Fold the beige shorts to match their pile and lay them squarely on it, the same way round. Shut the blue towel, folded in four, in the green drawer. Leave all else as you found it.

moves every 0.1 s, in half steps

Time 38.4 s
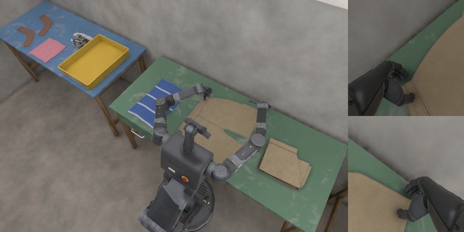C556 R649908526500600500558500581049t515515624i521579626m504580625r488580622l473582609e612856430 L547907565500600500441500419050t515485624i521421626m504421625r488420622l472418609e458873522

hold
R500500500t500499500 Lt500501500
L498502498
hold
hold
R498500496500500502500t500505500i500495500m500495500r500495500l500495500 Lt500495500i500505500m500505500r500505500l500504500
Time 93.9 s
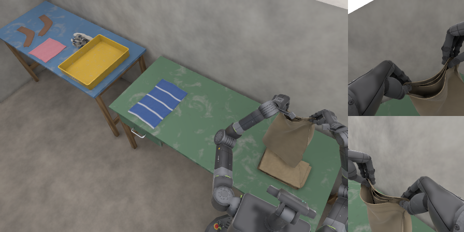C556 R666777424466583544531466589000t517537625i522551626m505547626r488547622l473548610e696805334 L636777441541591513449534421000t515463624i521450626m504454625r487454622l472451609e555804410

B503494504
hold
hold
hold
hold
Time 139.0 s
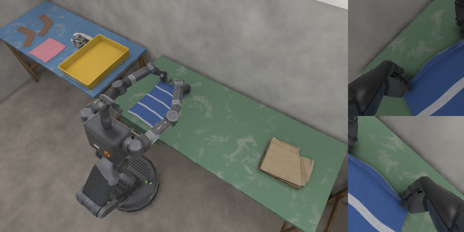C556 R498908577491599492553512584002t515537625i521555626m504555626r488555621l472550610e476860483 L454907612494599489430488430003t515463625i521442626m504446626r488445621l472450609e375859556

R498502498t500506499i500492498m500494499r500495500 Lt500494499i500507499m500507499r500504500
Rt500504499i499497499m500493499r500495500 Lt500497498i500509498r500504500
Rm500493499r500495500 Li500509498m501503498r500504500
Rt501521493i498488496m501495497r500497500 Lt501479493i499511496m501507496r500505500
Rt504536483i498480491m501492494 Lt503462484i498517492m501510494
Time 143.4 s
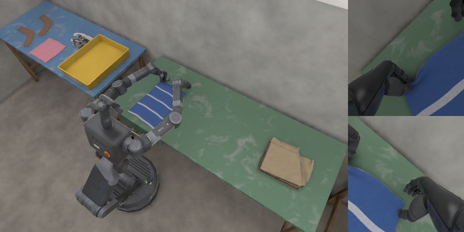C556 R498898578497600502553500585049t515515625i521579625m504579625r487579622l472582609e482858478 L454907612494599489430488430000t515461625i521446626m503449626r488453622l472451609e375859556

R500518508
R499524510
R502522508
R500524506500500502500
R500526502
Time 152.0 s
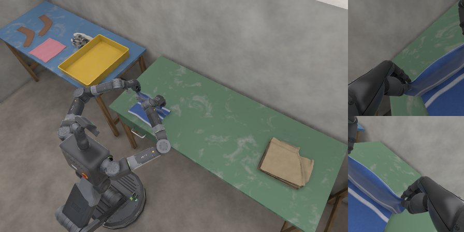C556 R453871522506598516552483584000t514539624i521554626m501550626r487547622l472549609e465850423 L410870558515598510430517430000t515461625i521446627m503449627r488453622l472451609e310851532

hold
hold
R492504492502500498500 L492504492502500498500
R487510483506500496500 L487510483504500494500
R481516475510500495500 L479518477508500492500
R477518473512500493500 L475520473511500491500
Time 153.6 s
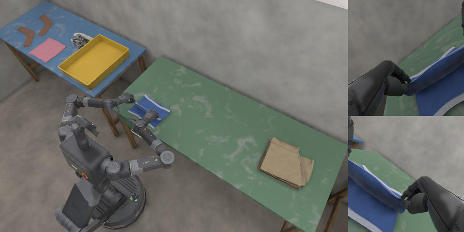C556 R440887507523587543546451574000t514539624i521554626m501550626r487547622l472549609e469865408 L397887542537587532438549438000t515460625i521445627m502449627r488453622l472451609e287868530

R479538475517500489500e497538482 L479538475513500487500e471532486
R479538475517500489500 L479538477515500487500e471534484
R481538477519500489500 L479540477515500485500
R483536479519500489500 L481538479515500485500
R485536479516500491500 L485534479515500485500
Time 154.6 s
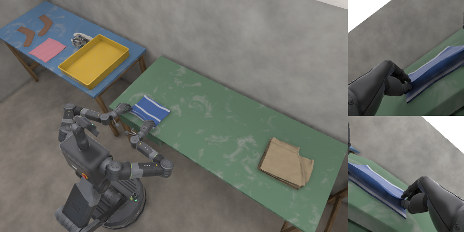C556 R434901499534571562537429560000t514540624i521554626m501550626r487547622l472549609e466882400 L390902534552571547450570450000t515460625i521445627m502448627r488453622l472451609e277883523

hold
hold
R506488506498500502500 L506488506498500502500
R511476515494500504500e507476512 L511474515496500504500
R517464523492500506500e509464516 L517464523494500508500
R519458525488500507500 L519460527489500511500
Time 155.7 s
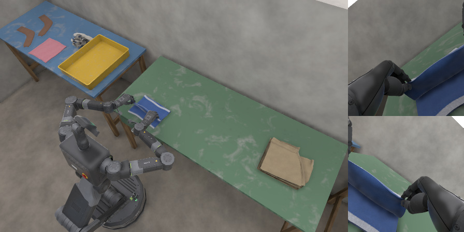C556 R442887510526583549544444570000t514539624i521554626m501550626r487547622l472549609e469868407 L398887545542583537441556441000t515460625i521445627m502449627r488453622l472451609e286869530

R528456536486500507500 L528456536489500511500
R530456538488500507500 L530456538489500511500
R532456538488500507500 L530456538489500511500
R530458538487500509500e495460528 L532458538489500511500
R532458538488500507500e492460530 L532460540489498509500
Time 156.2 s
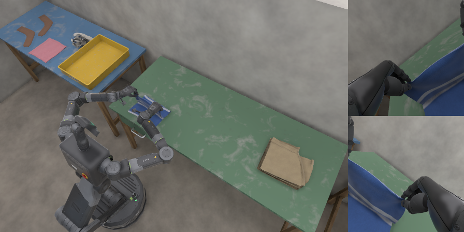C556 R449878519520590539547456576000t514539624i521554626m501550626r487547622l472549609e468859414 L405878554533590528436544436000t515460625i521445627m502449627r488453622l472451609e296860532

R532460540490500507500e490464532 L532462542489498509500
R534466542490500507500 L532466542491500510500
R534468542490500505500 L534468542492500508500
R534470542490500505500 L534470542492500508500e550468497
R530474536492500506500 L530474536494500508500
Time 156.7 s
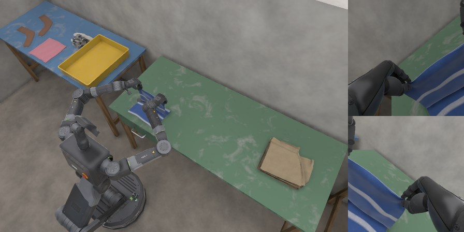C556 R457870529514594530550467580000t514539624i521554626m501550626r487547622l472549609e465851423 L414870565526594520434533433000t515460625i521445627m502449627r488453622l472451609e308853533

R523480527492500506500 L523480525494500508500
R508490508498500502500 L508490508498500502500
R492500492504500498500 L492498492502500496500
R479512473508500494500 L477510475506500494500
R472518462508500492500 L470518462508500492500
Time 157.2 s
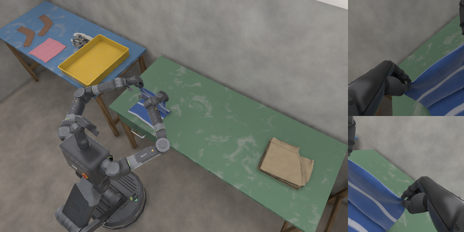C556 R458868531513595529550468581000t514539624i521554626m501550626r487547622l472549609e464850424 L415868566525595519433531433000t515460625i521445627m502449627r488453622l472451609e310851532

R466526456510500493500 L464526458510500493500
R464530454510500495500e516520463 L464530456509500490500
R466536456510500493500 L466534458509500490500
R470538458512502493500 L468538460511500489500
R470544460512500493500 L468544460513500489500e454532496
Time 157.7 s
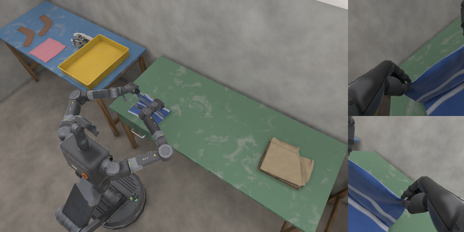C556 R451876521519591538548458577000t514539624i521554626m501550626r487547622l472549609e468857415 L407876556532591528436542436000t515460625i521445627m502449627r488453622l472451609e298859532

R470544462512500493500 L470544462511500489500
R470544462513500491500 L470544462511500489500
R472546462515500491500 L470546464511500489500
R472546464515500491500 L470548464513500489500
R474548465516500491500e499540476 L472548464513500489500
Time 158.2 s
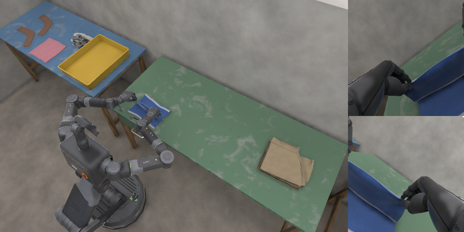C556 R444887512526584548544445571000t514540624i521554626m501550626r487547622l472549609e469867408 L400887548541584536441555441000t515460625i521445627m502449627r488453622l472451609e288868530

R476548467517500489500e497540478 L474548467515500487500
R476548469517500489500e495544478 L476548469515500485500
R479544473517500489500e493544482 L479544473513500485500
R481540475515500491500e493538484 L481540475513500489500
R485534479512500493500 L485532479511500491500
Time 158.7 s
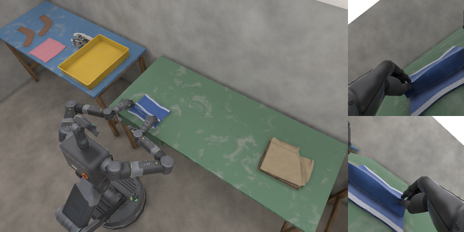C556 R439898506533574559539432563000t514540624i521554626m501550626r487547622l472549609e468877403 L395898541550574545448568448000t515460625i521445627m502449627r488453622l472451609e281880525

R489524483508500494500 L489524485506500492500t506456475
R495514490 L492514492
L496506496
Li497527487
hold
hold
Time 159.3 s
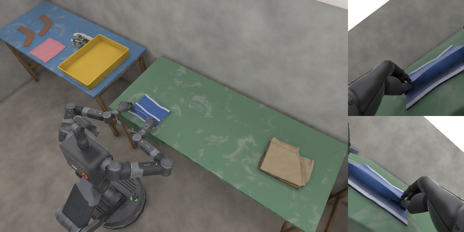C556 R437902504534571562537429560000t514540624i521554627m501550626r487547622l472549609e467880402 L394902539552571547450571449000t516459625i523445627m502448627r488453622l472451609e279883524

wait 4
R498500494502500500500 L498500496502500500500
R495500490504500498500 L496502494504500498500
R491504484504500496500 L493504490504500496500
R489504481506500496500 L491504487504500494500
R487504479506500496500 L491504487506500494500e492504496
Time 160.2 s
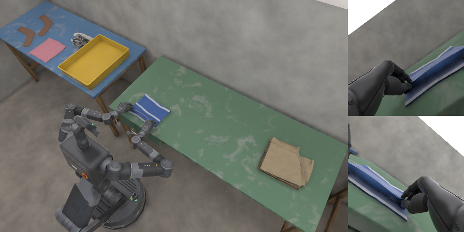C556 R436902501535568564536427558000t514540624i521554627m501550626r487547622l472549609e466882400 L392902537554568549452573452000t516459625i523445627m502448627r488453622l472451609e278885523

R487504477508502496500 L491506487506500494500
R487506477508502496500 L491506487506500494500
R487508477506500496500 L489508487504500494500
R489506479506500496500 L491506487504500496500
R491504482506500496500 L491504489504500496500
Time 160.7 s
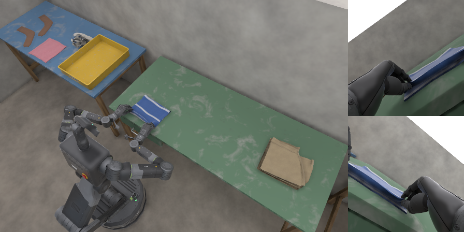C556 R433904496537563568534423554000t514540624i521554627m501550626r487547622l472549609e465885398 L391904535557563552455577455000t516459625i523444627m502448627r488453622l472451609e276887521

R493502486504500496500e500502496 L492502492504500496500
R495502490 L494502496
hold
R500500496 L498500500
hold
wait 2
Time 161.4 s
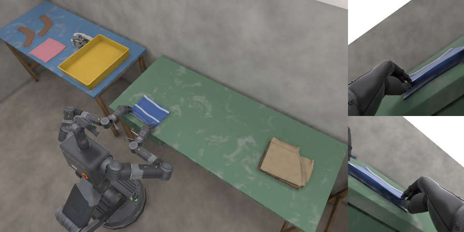C556 R432904495538562569533421553000t514540624i521554627m501550626r487547622l472549609e465886397 L390904534558562553456579456000t516458625i523444627m502448627r488453622l472451609e275888520

R498498496t506535481i498478489m503490494r500503500l499503501 L498496498t504462479i496523489m503512493r500497501l499497501
R496496494t503513494i500495497m502503498r499511501l497511502 L496494496t501486493i498503498m501496498r500491501l498488502
R496494492t501485500i500515499m502524501r498529502l498524501 L494494494t499516500i499483500m500477501r499475501l499476501
R494492492t500474501i499522499m501521500r499525501l500524500 L494494494t498527500i499480499m498477499r499473500l500475500
R494494492t500471501i499523499m502517499r501515499 L494494494t498530500i498478498m499480498r500479499l501484499
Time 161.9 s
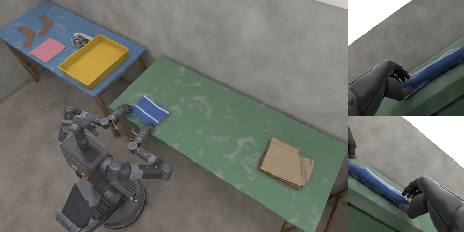C556 R431903493538562569532421553031t515524625i521571626m503570626r486572623l471573611e465886396 L389903533558562553456579456032t516474625i522428627m504427627r487428623l471427611e275887520

R494494494t499484500i499513499m501511499r502508498l501509499 L494492492t499518499i499489498m500491498l502492499
R494494494t500496500i500504500m501506500l502506499 L494496492500500500500t499510499i499497499m500497499l502495499
R494494492i500499500 L494498492t499508500l501496499
R497490484496496502500 L486494491498502504500t499507500
R501486474492492506500 L476490491494506508500t499507500
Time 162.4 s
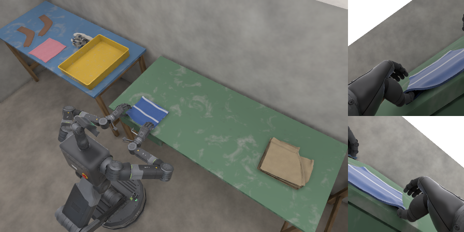C556 R430902491537563568532423555047t515515625i521578625m504578626r488578622l473580609e466885395 L387902531558563552455578456047t515484624i521422625m504422625r487422622l472420609e273887520

R508482466486488507500 L468484492489512511500t499507500
R510476466482486509500 L468478494487514513500
R513470473478484509500 L474470501485512517500t500501501
R515462479476484509500e520424455 L482462505485510521500t501497501
R519458485474484507500 L489456511485510523500t501495500
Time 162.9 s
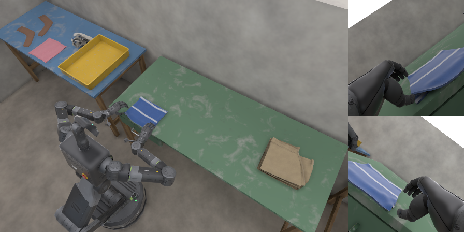C556 R433895484524577559530436571047t515515625i521578625m504578626r488578622l473580609e471872383 L380896531552576539441565453050t515487624i521422625m504422625r487422622l472420609e264874521

R520454491474484507500 L493454516485510525500
R522454493474484507500 L495452518485508525500t500498500
R522454493474484507500 L495452520485508523500
R520454493472484507500 L495452520485508523500e507442510
R520454495472484507500 L497452518485508523500
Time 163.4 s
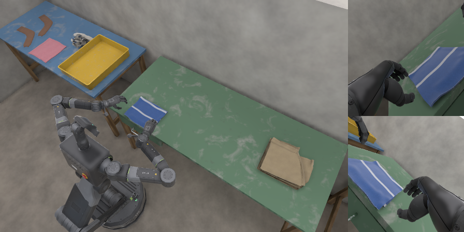C556 R438885482513590543522456587047t515515625i521578625m504578626r488578622l473580609e473856376 L379885535537589525426545450048t515485624i521422625m504422625r487422622l472420609e264860524

R520454495474484509500 L497454518485508525500
R518456495474484509500 L497456516485508523500
R516460495476484507500 L497458516487508521500
R512464495478486505500 L497464512489508519500
R512472495484490505500 L499472510491506516500
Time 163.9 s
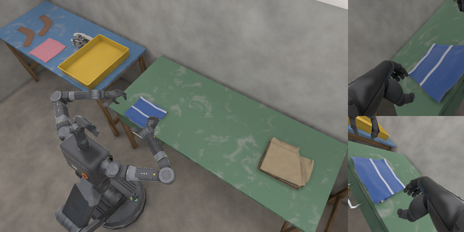C556 R442875480504597524512475596047t515515625i521578625m504578626r488578622l473580609e473847375 L378876538521597513416525452048t515485624i521422625m504422625r487422622l472420609e269851526

R508478496488494503500 L498478508493504510500
R504488498494496502500 L498486504
R500494498e500492498 L498492502498500502500
Re498490498
hold
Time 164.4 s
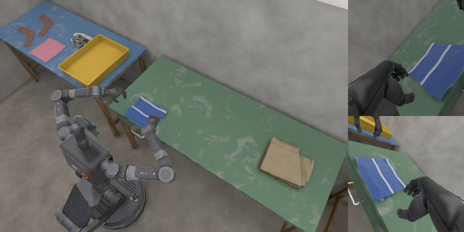C556 R443873480502598521510479597047t515515625i521578625m504578626r488578622l473580609e472844375 L377873539518598510415521452048t515485624i521422625m504422625r487422622l472420609e271849527

hold
hold
hold
B501500500
B509497500
B522493500
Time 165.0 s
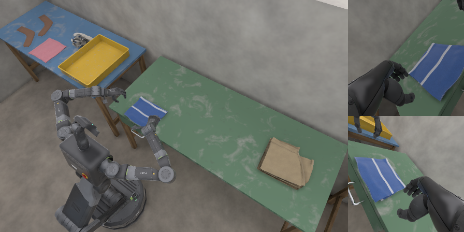C556 R443873480502598521510479597047t515515625i521578625m504578626r488578622l473580609e473844376 L378873540519598510415521452048t515485624i521422625m504422625r487422622l472420609e272849528

B532490500
B532491500
B524493500
hold
hold
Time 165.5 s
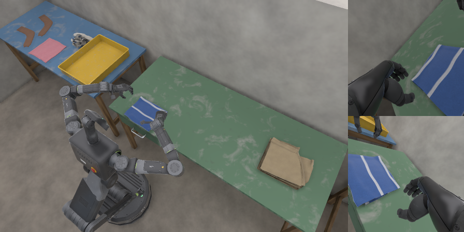C556 R455874489502598520510480597047t515515625i521578625m504578626r488578622l473580609e484844384 L390874549518598510415520452048t515485624i521422625m504422625r487422622l472420609e282849536

hold
hold
L504504502
hold
hold
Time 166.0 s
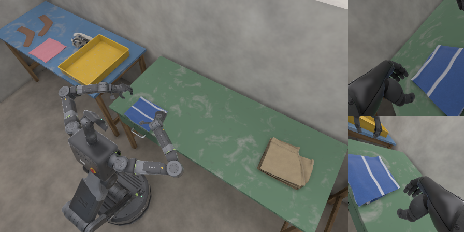C556 R454873489502598521510479597047t515515625i521578625m504578626r488578622l473580609e484844384 L389874548518598510415521452048t515485624i521422625m504422625r487422622l472420609e282849536

R494504502500496500500t500499500i500501501m500501500r500501500l500501500 L522504495500502502500t500502500i500498500m500498500r500498500l500498500
R490512505498490500500t500497500i500503501m500503500r500503500l500503500 L547510490498506504500t500504500i500496500m500496500r500495500l500495500
R488518507498484500500i500503500 L567514487496510508500
R486520507498478500500 L573516486493512510500
R484520507498476500500 L579516484493514510500
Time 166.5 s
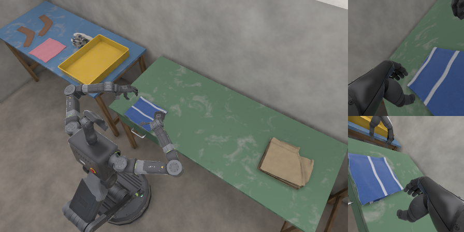C556 R452876490500598519500481598052t515513625i521580626m504580626r488581622l473583610e484845385 L400876546514599506411515457055t515488624i521418625m504418625r487417622l472415609e294849540

R482520509498474498500 L585518484493514510500
R479522511498474498500 L589518485493516510500e600494507
R479524511496474500500 L591520483493516510500e602494501
R479522511496476500500 L591518483495516510500e604496495
R482524509496476500500 L589520483495514510500e601502491
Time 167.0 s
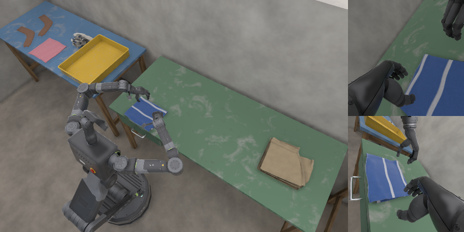C556 R447882492497599516479484596053t515513625i521581625m504581626r488581622l473583610e484847390 L421881542505600499405504468055t515488624i521418625m504418625r487417622l472415609e319848541

R480522509498474500500 L591520483493514510500e605502483
R479524511498474500500 L591520483493514510500
R479524511498474500500 L587524481493514510500
R477530511498476500500 L583530478493514510500
R479532511498480498500 L573534478496512508500
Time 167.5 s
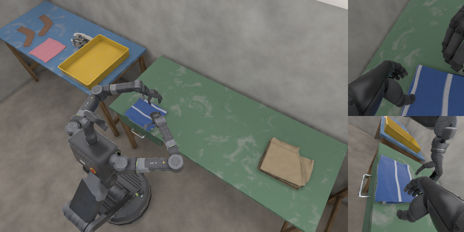C556 R443889495494599513459486590053t515513625i521581625m504581626r488581622l473583610e485850396 L443887538495600493402494480055t515488624i521418625m504418625r487417622l472415609e344850535

R477534513498484498500 L565538477498508504500
R479534511498490500500 L553540479
R479536511 L545540478
R484534509e499508516 L533538480
R484532509e499506514 L525536481
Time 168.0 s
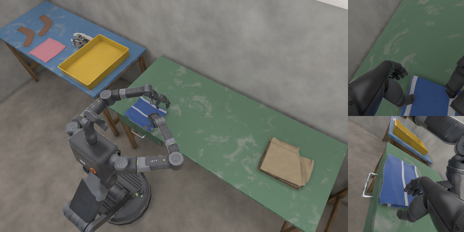C556 R438898498493599511452487587053t515513625i521581625m504581626r488581622l473583610e485854401 L457897532493599492402491484055t515488624i521418625m504418625r487417622l472415609e359854527

R490528505 L513532489500500500500
R494526502 L504528494
R498524500 L500526500
R498524500 L498524500e498506500
R498524500 L498522498
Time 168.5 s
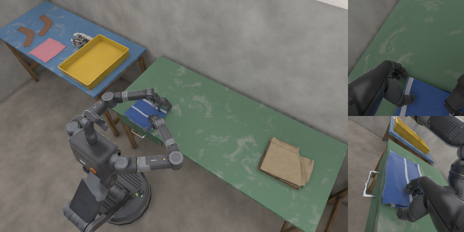C556 R437904499493599511452487587053t515513625i521581625m504581626r488581622l473583610e484856402 L459904531492599492402491484055t515488624i521418625m504418625r487417622l472415609e361858525

R498522498 L498520500
R498514498 L498514500
L498506500
hold
Lm500499501
hold
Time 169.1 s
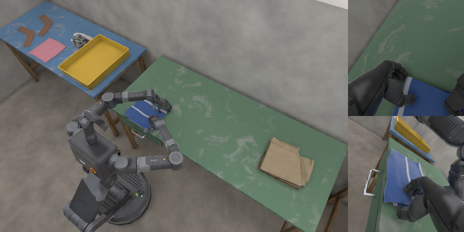C556 R437907499494599511452487587053t515513625i521581625m504581626r488581622l473583610e484857403 L459907531493599492402492484055t515489624i521418625m504419625r487417622l472415609e361859525

R498506500502500500500t500506500i500495500m500494500r500495500l500496500 L494504500t500494500i500505500m500504501r500505500l500505500
R496506502504500502500 L492504500500500502500
R496506504506500504500t500505500i500495500r500495500 L490504499500500504500i500505500r500505500l500505500
R494506506508500504500i500495500m500494500r500495500l500497500 L490504499t500495500i500505500m500505500r500505500l500505500
R494508506t500506500i500495500m500494500r500495500l500497500 L490504499498500506500m500505500r500505500l500505500
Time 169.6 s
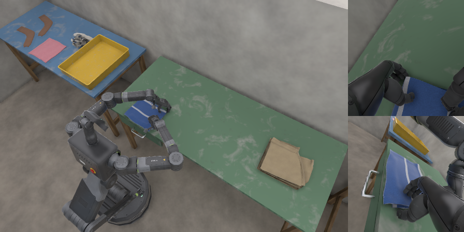C556 R437907499492599514452484586046t515513625i521575625m504574626r488575622l473579609e484858402 L458907531492599492402491484046t515484624i521424625m504422625r487423622l472421609e360858526

R494508506506500502500i500495500m500494500r500494500l500496500 L488504499t500496500i500504500r500505500l500505500
R494508506508500504500i500495500m500494500r500494500l500497500 L490504499498500506500t500496500i500504500m500504500r500505500l500505500
R494510508508500504500i500495500m500494500r500494500l500496500 L490504499t500496500i500504500m500504500r500505500l500505500
R494510506510500505500t500506500i500495500m500494500r500494500l500496500 L490504499500500506500t500496500i500504500m500504501r500505500l500505500
R494510506510500505500t500507500i500495500m500494500r500494500l500496500 L490504499500500506500t500496500i500504500m500504501r500505500l500505500
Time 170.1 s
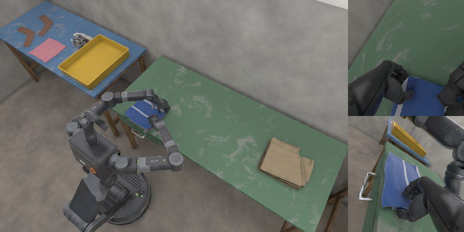C556 R436906501490598519453479585036t515514625i521566625m504564626r488565622l473572609e484859402 L456907530488599491402487484032t515477624i521431625m504429625r487432622l472430609e360858526

R494512506512500507500t500508500i500495500m500494500r500494500l500496500 L490502499498500508500t500496500i500504500m500503501r500505500l500505500
R496512506512500509500i500495500m500494500r500494500l500495500 L490504499498500508500t500496500i500504500m500504500r500505500l500505500
R496512506510500507500t500508500i500495500m500494500r500494500l500495500 L490504499t500496500i500504500m500504500r500505500l500505500
R494512506508500504500t501508500i500494500m500494500r500494500l500495500 L490502499500500504500t500496500i500504500m500504501r500505500l500506500
R492512508t500508500i500494500m500494500r500494500l500494500 L488502499t500496500i500504500m500503501r500506500l500506500
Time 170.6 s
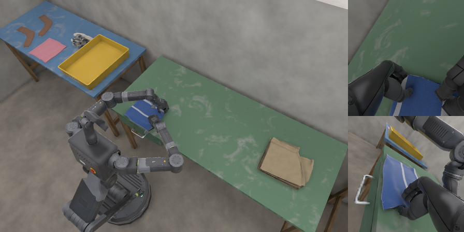C556 R435906502486596525454472584018t515523625i521558626m504555626r488556622l472565610e484861400 L454907530484598491403483485020t515471624i521437625m504436625r487439622l472438609e360858526

R492510508t500507500i500494500m500494500r500494500l500494500 L488500499t500496500i500504500m500504501r500506500l501506500
Rt500507500i500494500m500493499r500494500l500494500 L490500499t500496500i500505500m500504500r500506500l501506500
Rt500507500i500494500r500494499l500494500 L492500500t500496500i500505500m500505500r500506500l500506500
Rt501507500i500493499l500494500 Lt500496500i500505500m500505500r500506500l500505500
Rt501507499i500494498l500494500 Lt500496500i500506500m500505500r500506500l500506500
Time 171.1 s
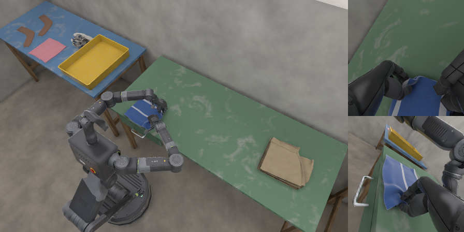C556 R434907504486596526454471584004t514531625i521551626m504549626r488547621l472556610e484861401 L453907530484598491403483485009t515466625i521442626m504442625r487449622l472447609e359857527

Rt501508499r500499500l500494500 Lt500495500i500506500m500505500r500505500
Rt502511497i500496498m501496498l500494500 Lt499494500i500508499m500505500
Rt503527491i499489495m501491496 Li500509498m500506499
Rt506540481i497481490m501487493 Lt500497499m500507499
Rt507544477i496480489m501486492 Li500504499m500507499
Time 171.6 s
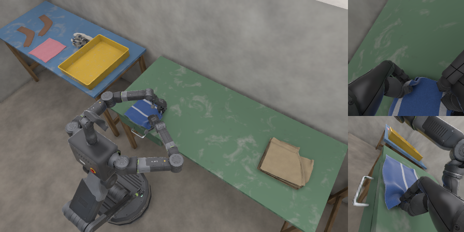C556 R434907504486595526454470583000t514534625i523545624m505549626r487547621l472549610e484862401 L453907530484598491403483485006t516467626i522446627m504447627r487453622l472451609e359857527

Rt507543477 Lm500507499
Ri496480489 Lt501478493i498511496m501505497
Ri496479488 Lt503463484i498520491m501508494
Rt507542477 Lt506452474i497526487m501511492
Lt506454475
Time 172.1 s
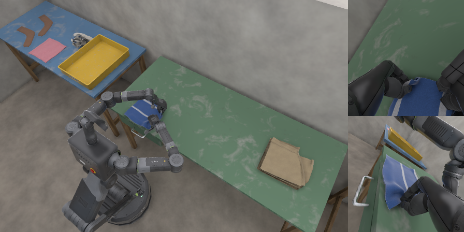C556 R434907504486595526454470583000t513535624i522546624m505549626r487547622l472549610e484862401 L453907530484598491403482485002t515464625i520447626m501448626r487453622l472451609e359857527

hold
Lm504511494
hold
Lt505454475i497527487m503513494
Lm500514493
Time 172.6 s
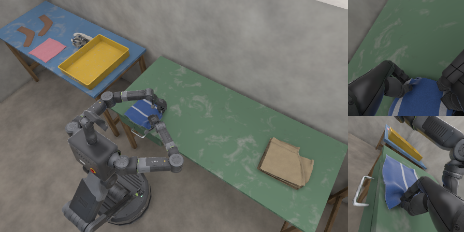C556 R434907504486595526454470583000t513535624i522546624m505549626r487547622l472549610e484862401 L453907530484598491403483485002t517463625i522446627m504448626r487453622l472451609e359857527

hold
R498500500498500500500 L498498500i496528486
R496494500 L498494500500500498500
R496488502498500498500 L496486502500498496500t503454474
R494482502498500498500 L496480502500498494500
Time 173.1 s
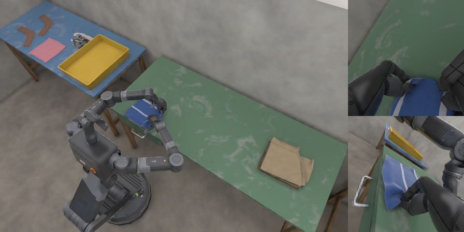C556 R434906504486596525453471584000t513536624i522547624m505549627r487547621l472549610e484861401 L453906531485598491403484484001t519463626i523446627m509448626r487453622l472451609e358857527

R494478502496500498500 L494476504500500494500
R492476502 L494476504
R492474504496500498500 L494476506500500496500
R492476504496500498500e499480516 L494476506
R492476506494500498500 L492476506500500496500
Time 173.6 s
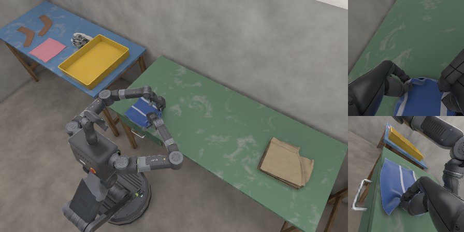C556 R433901504488597522453474585000t513536624i522547625m505549627r487547621l472549610e484858404 L452901532488599491402487484001t519463626i523445627m509448626r487453622l472451609e356855529

R492478504494500498500 L492476506
R492478504494500498500 L492480504500500498500
R492480504496500498500 L494482504500500498500
R492484504 L494486504
R494490502498500498500 L496488504502500498500
